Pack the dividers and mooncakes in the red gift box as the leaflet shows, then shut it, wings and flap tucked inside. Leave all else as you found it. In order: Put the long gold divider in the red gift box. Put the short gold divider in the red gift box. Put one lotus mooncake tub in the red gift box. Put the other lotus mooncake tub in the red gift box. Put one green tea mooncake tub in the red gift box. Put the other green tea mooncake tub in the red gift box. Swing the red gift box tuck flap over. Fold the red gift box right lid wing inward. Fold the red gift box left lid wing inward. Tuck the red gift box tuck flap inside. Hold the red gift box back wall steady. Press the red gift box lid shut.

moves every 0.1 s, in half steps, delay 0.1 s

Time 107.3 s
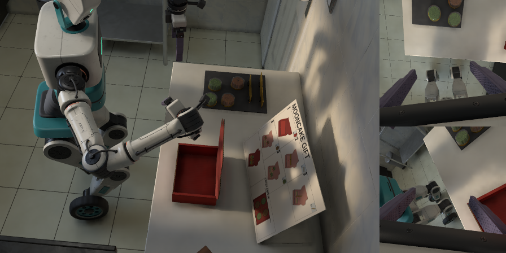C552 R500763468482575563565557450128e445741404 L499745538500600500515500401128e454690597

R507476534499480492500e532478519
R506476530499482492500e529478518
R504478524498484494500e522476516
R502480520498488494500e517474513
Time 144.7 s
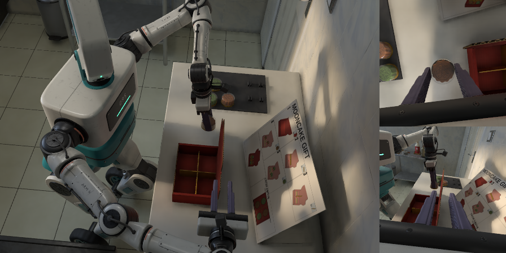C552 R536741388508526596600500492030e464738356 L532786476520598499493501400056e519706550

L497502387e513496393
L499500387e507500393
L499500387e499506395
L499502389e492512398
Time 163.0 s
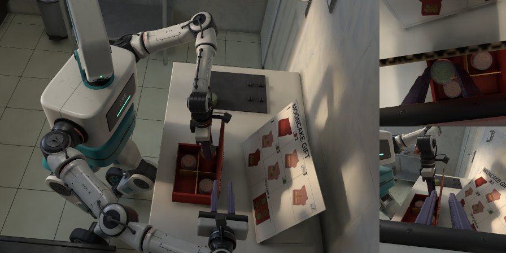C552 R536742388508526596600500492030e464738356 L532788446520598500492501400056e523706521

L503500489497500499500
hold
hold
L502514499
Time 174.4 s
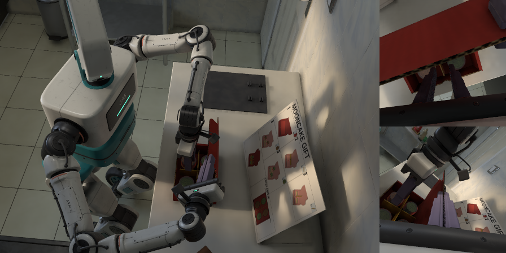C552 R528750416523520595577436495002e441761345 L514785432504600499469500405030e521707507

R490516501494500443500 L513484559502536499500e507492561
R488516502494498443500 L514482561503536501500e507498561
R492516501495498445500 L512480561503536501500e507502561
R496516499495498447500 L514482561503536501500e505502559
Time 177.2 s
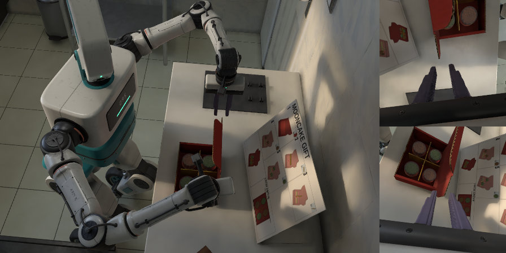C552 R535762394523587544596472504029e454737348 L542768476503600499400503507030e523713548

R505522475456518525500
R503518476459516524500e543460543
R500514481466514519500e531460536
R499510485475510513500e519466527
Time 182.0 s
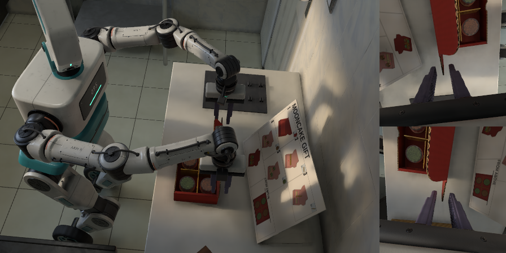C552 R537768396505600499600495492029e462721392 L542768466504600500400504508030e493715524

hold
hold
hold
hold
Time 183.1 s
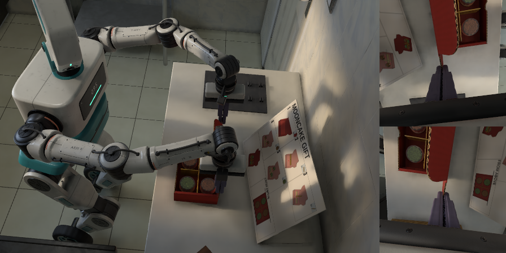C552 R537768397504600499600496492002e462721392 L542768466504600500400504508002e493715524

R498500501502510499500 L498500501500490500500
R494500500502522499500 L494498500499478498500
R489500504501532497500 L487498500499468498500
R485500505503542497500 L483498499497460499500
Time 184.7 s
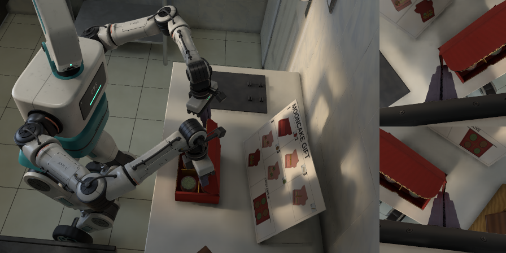C552 R524769404520598498534491406002e449726370 L528769461519598498451508413002e492709533

R480512517510538480500 L477510487486460482500e490478509
R480514515511536477500 L477512489485464480500
R483516512510530478500 L480514492487472481500
R484516509506522481500 L483514493490478482500
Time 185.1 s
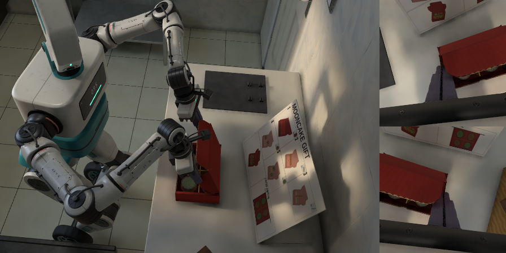C552 R520772407535593497505495400002e442729363 L524772459535593497479505402002e490705535

R487514506505514484500e472508478 L486512496491484486500
R489514506505510484500 L486512496493488485500
R489514504503510484500 L489512497493490485500
R489514504503508484500 L489512497493492485500
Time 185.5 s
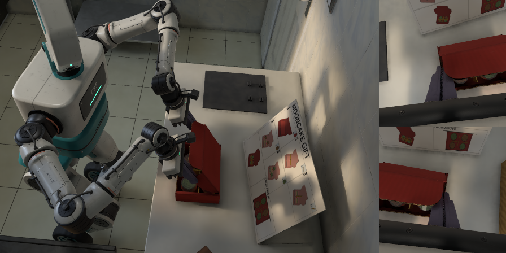C552 R517775409548588497494499400002e436732357 L521775458548588496490501400002e489703534

R491514503503506484500 L489512499495494485500
R490516501501506483500 L489514499496496482500
R490516501501504483500 L489514499496498482500e493490485
R490516501499502484500 L489514499496498482500e494490483
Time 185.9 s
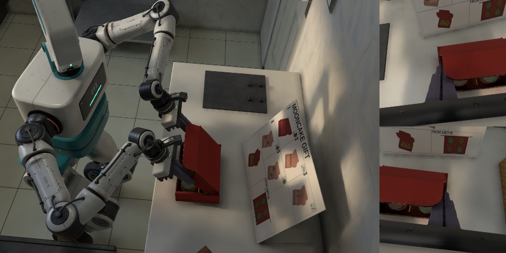C552 R515778409559580495490501400002e431736354 L518778457559581495494499400002e488702532

R491518499499500484500 L490516501497498484500e495496478
R491520499499500484500 L492518502499500484500
R493520498497500484500 L492518502499500484500
R493520498497500484500 L492518502498500482500
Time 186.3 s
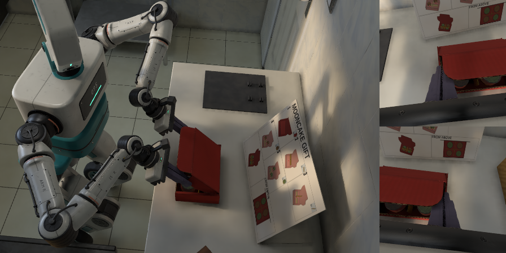C552 R513781409570572495491502400002e425740351 L517782457569572495494498400002e487701527

R493520498499500484500 L492518502499500484500
R494516500499502485514 L492514502499500485500
R496510499 L496508501499500492500
R497504499499500498500 L498502501
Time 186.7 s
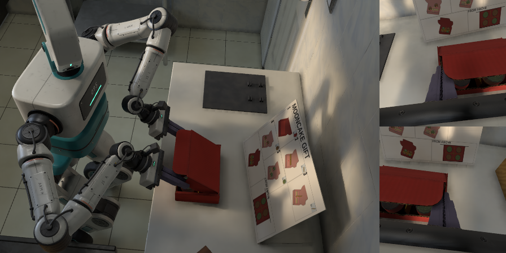C552 R511785410578563494491501400002e421744349 L515785458577563494493499400002e487702521

hold
hold
hold
R498498501
R484486503
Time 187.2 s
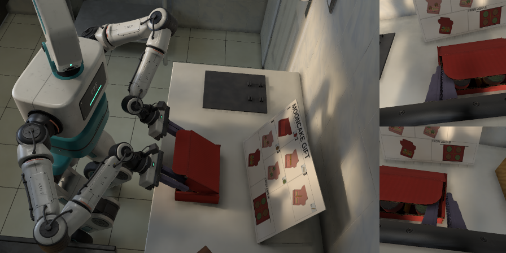C552 R511785409578563494491501400016e420745349 L515785458577564494493499400002e487703521

R471476501
R468474494
R474480485
R482486466
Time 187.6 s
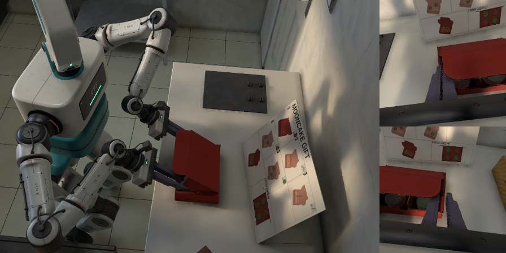C552 R506781408578562494491501400016e417743347 L515785458577564494493499400002e487703521

R488490451499498503540
R496486457496490506540
R504480473490482509540
R512470486486472515540
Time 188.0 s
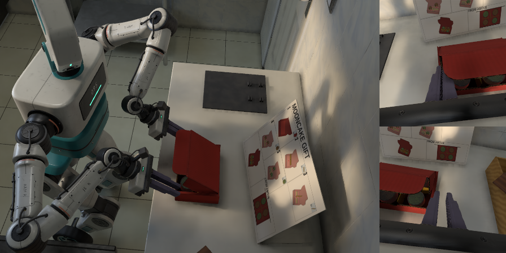C552 R504778400576565496496499400016e406741344 L515785458577564494494499400002e487703521

R516462492483464518540
R516456497481458519540e518472505
R515458499480458521520e529470505
R515466508480458521500e544470511
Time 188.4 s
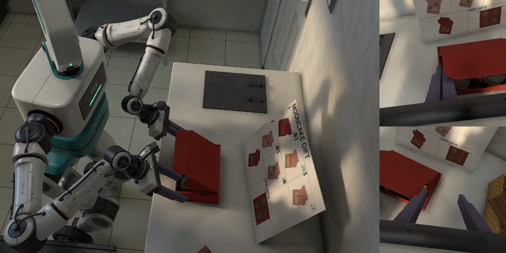C552 R507769398566575507525487404075e407736345 L515785458577564494493499400002e487702521

R513476519480456521500
R509484533480456521500
R506492544481458519500
R506498551481458519500
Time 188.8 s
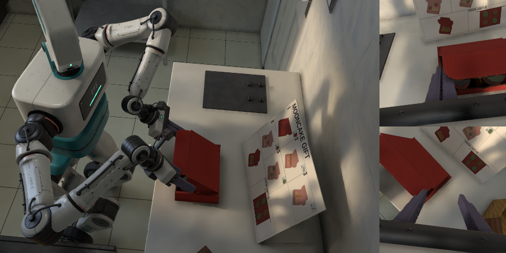C552 R510764404549586514557480420075e418730348 L515785458577564494494499400002e487703521

R506498551479458520500
R504498551480460521500
R504500551480460521500
R504500551479458520500
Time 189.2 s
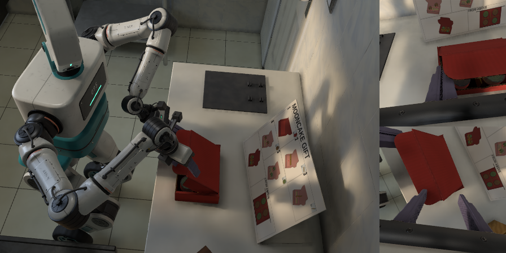C552 R510764415531594513582481446075e434725357 L515785458577564494494499400002e487703521

R505498549481458519500
R505498547481458519500
R505498547481460519500e553474571
R504498539484468516500
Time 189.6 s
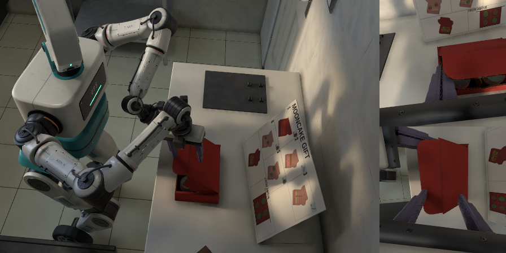C552 R511764426512599506597489478075e449721371 L515785458577564494494499400002e487703521

R502498527489478510500
R502500512495488504500
hold
hold
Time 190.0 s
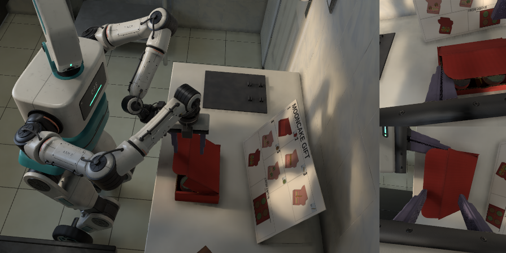C552 R512764431505600500600495493075e455717382 L515785458577564494493499400002e487703521

R500500500500502500500
hold
hold
R500508500
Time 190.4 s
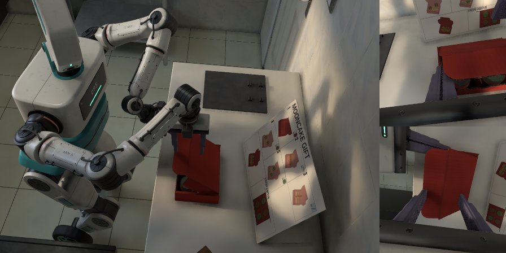C552 R512764431505600500600495492075e455717382 L515785458577564494493499400002e487703521

R503518501500498500500
R503524501
R503522503500498500500 L500500500499500498514
hold
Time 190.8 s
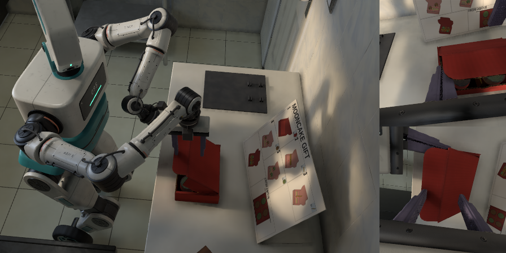C552 R512767431505600500600495493075e455719381 L515785458577564494494499400002e487703521

hold
R500500500
hold
hold
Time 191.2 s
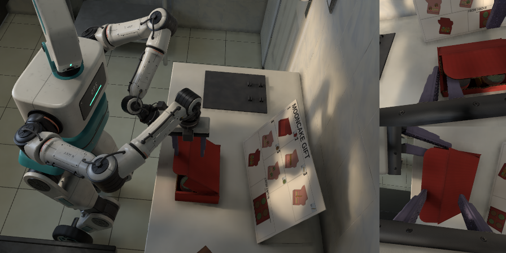C552 R512768431505600500600495494075e456720381 L515785458577563494494499400016e487703521

L498498501
L485486501
L472476503
L470476510e489478504
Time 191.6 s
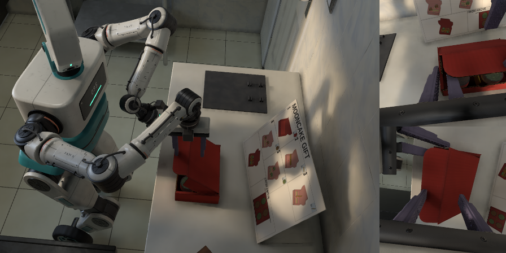C552 R512768431505600500600495493075e456720381 L513783458577563494494499400016e486702521

L477480520e491478511
L489488537500502500500e498484532
L502496550500504500504e504490551
L523504543503512501500e507498567
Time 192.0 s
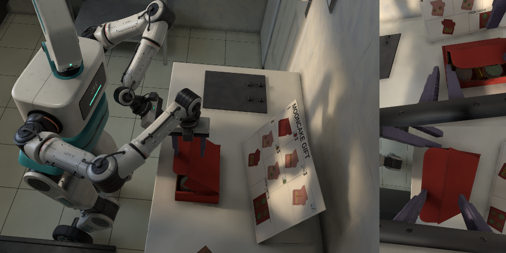C552 R512768431505600500600495493075e456720381 L509780464577563493492499400016e485698524

L540512527505522503500e511506578
L559522514506534504500e512516595
L574528507506544506500e508524609
L582528500508548506500e505532604
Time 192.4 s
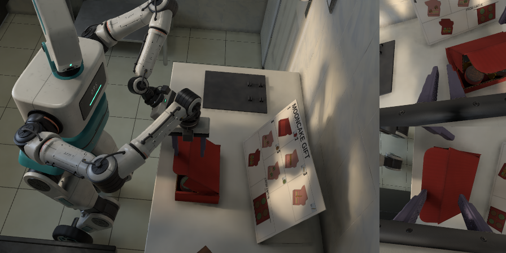C552 R512768431505600500600495493075e456720381 L519783469573565480472502404020e487699541

L584526493508550506500e503542592
L585524489509550508500e505554580
L582522488507550508500e505546549
L571516485506542504500
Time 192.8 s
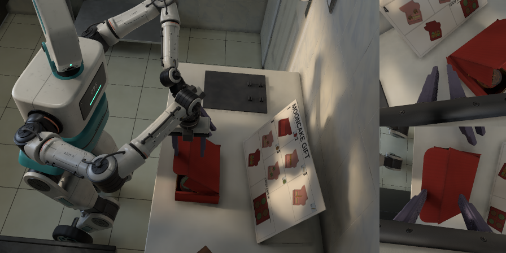C552 R512768431505600500600495493075e456720381 L537789468558571460439505421020e488708561

L558510483503534503500
L551508483503532503500e510510484
L550508479505532503500e518536490
L544510475505532503500e526564489
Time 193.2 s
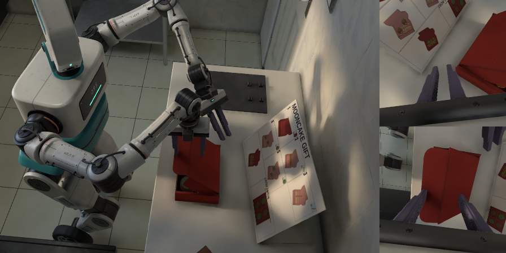C552 R512768431505600500600495493075e456720381 L550791465543574449420505440020e489711561

L537512471505534503500e529580484
L524514458505540503500e528576463
L508518441508548504500e526562432
L489520422508550504500
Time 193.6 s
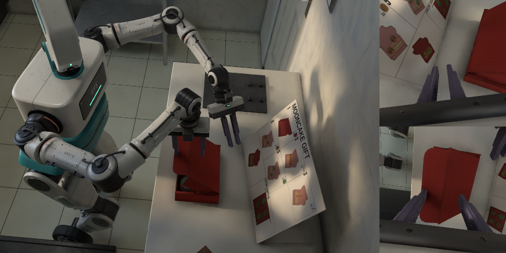C552 R512768431505600500600495493075e456720381 L557794457525578442406504465020e495726557

L478522413508550504500
L474520422506544504500
R500502500 L474516435505534503500
R498512501 L474512454503520501500
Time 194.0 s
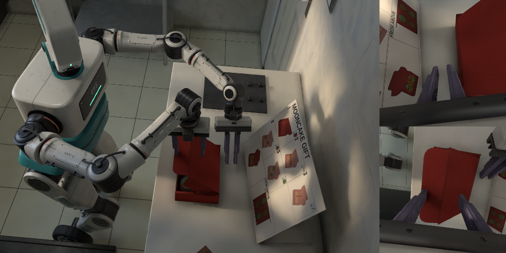C552 R512768431505600500600495493075e456720381 L552799439500581442400500500020e498738534

R496528501 L471510470502508499500
R496538501 L483506487
R500540500 L495502497499500498500
R504540501
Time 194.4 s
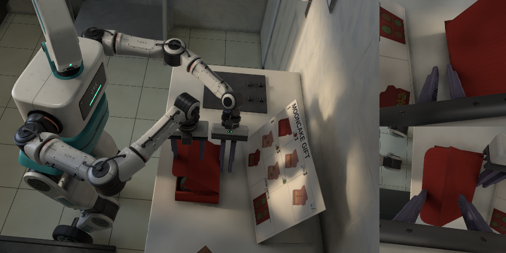C552 R512774431505600500600495494076e456722380 L547800434496582443400500507020e498739526

R510542499
R514540498e504514501
R518538498e506510504
R522532497499500498500
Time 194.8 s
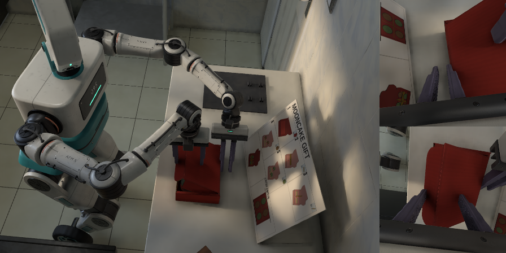C552 R513782431504600500600496494076e456726380 L547800434497582443400501507020e498739527

R520526498500500500500
R514518498499500498500
R508514499499500492500
R504514499499500490500
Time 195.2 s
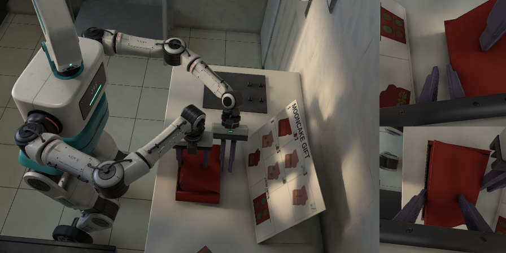C552 R516786431504600500600496494076e458728381 L547800434497582443400501507019e498739527

R502512499499500490500
R502512499499500490500
R502512499501500491500
R502512499501500491500
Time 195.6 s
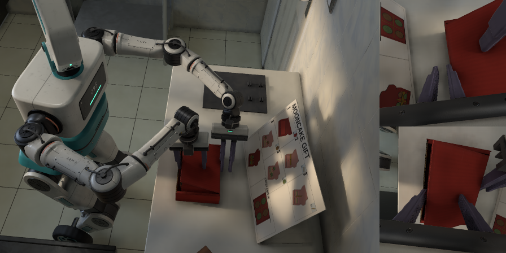C552 R516788431512599499599488494076e456729378 L547800434497582443400501507019e498739527

R502512499499500492500
R500514500499502490500
R500514500499500492500
R500510500501500496500
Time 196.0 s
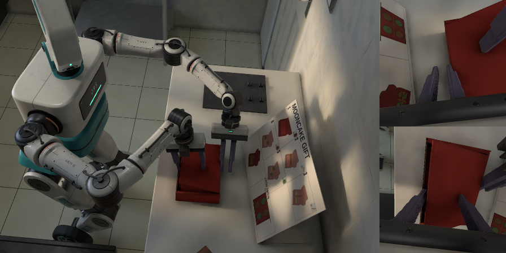C552 R515790431519598499598481494076e454730375 L547800434497582443400501507019e498739527

hold
hold
R502506499500500500519
R497506499
R494506500
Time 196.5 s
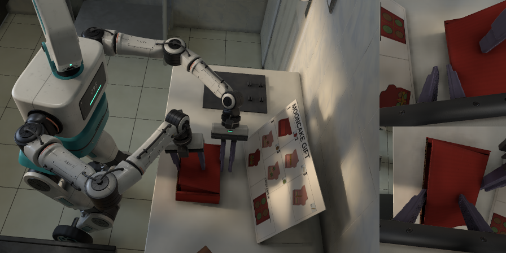C552 R515791431520598499598480494076e453731374 L547800434497582443400501507019e498739527

R491506499
R489504499
R490506501
R492510501499500503500
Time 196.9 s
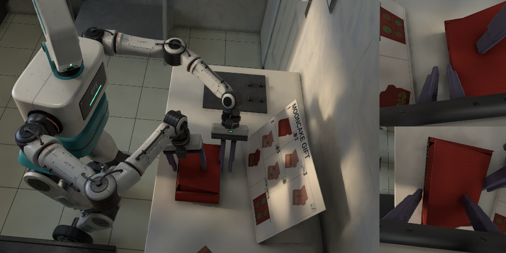C552 R514792431521598499598479494096e453731373 L547801434496582443400500507020e498739527

R494514500500500506500
R494518500501500508500
R494522500501500508500
R494526500501500510500
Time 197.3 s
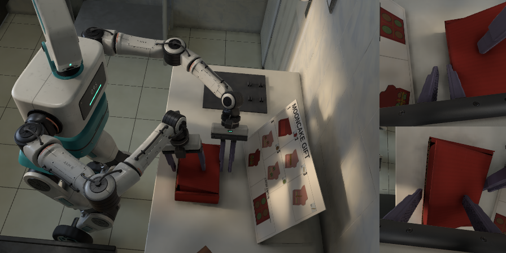C552 R513792431520598499598480494096e453731373 L547800434496582443400500507020e498739526

R498518501501500508500
R498516501501500508500
R498514501500500506500
hold
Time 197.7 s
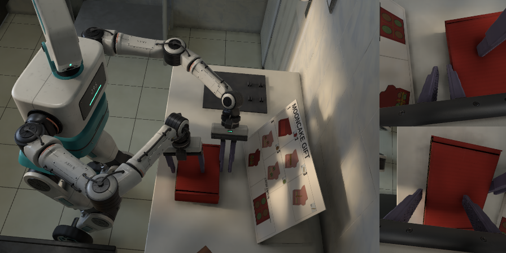C552 R512796431516599499599484493096e453733374 L547800434496582443400500507020e498740526

hold
R500486500 L510486511
R499460498501500504532 L520470523
R499430492501500502500e494462502 L524450541e504470520
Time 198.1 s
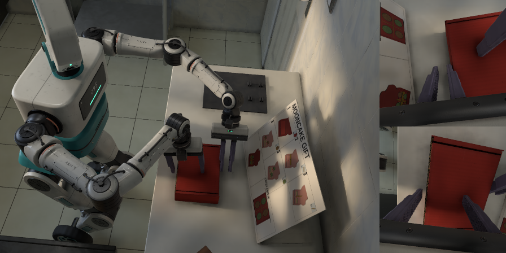C552 R512795431515599499599485493096e454733374 L548800435496582443400500507020e498739527

R498414480e489450497 L517436553500500500540
R497410465e482458489 L505428559500500500540
R496416455 L490426560501500502540
R496434457 L476426556501500502540
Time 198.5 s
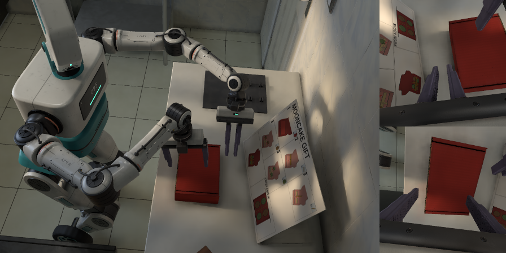C552 R512778427514599499599486494125e451724373 L551787445497582443400500506020e498732535

R496454470 L469430552500502500540
R499476484 L473444540500502500540
L480462530501500502540e490472533
L488480514501500502540e493482517
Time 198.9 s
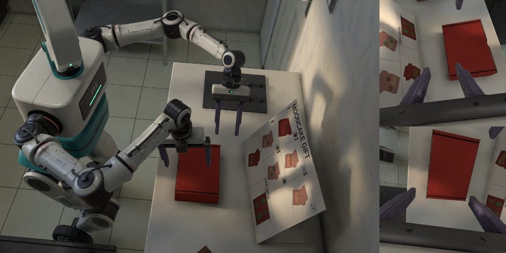C552 R511767420514599499599486493128e448720371 L546772456497582443400501507060e496724549

L495494504500500500540
L500502500500502500530
L502502499
hold
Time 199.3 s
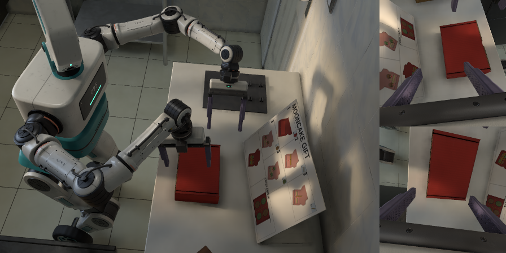C552 R511767420514599499599486493128e448720371 L544769458497582443400501507100e495722551

hold
hold
hold
hold
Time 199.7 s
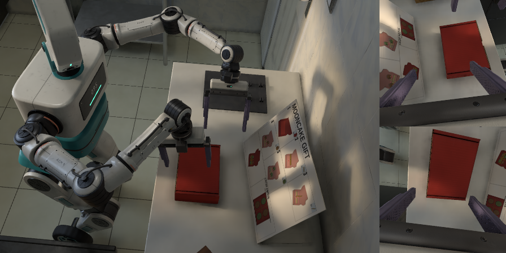C552 R511767420514599499599486493128e448720371 L544769458496582443400500507128e495722551

hold
hold
hold
hold
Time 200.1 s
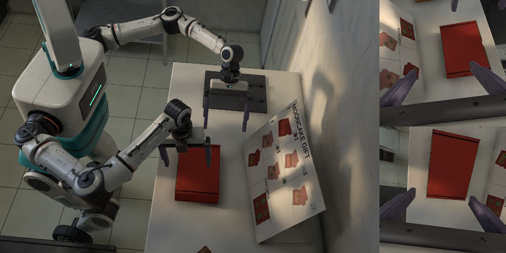C552 R511767420514599499599486493128e448720371 L544769458496582443400500507128e495722551

hold
hold
hold
hold
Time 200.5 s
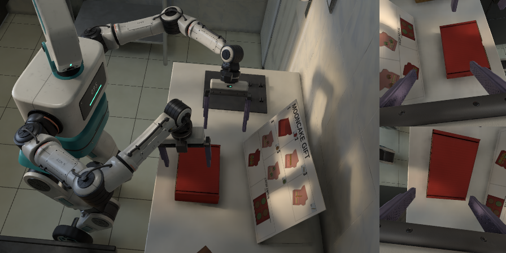C552 R511767420514599499599486493128e448720371 L544769458496582443400500507128e495722551

done
